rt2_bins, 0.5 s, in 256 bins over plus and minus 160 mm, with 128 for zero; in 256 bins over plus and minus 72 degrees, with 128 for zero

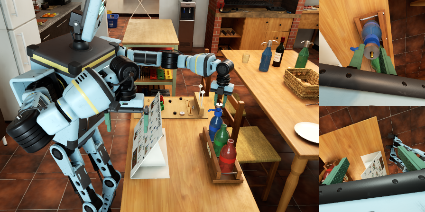R 420 -298 444, 0 -1 -100, -94 -34 0, 110. L 640 319 262, 0 0 -100, 100 -6 1, 33. Base. Camera 771 -915 941, -31 81 -50, 93 37 2

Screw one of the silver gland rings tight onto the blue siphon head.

0 128 128 128 128 128 128 0 127 128 128 129 128 26 252 128 128 128
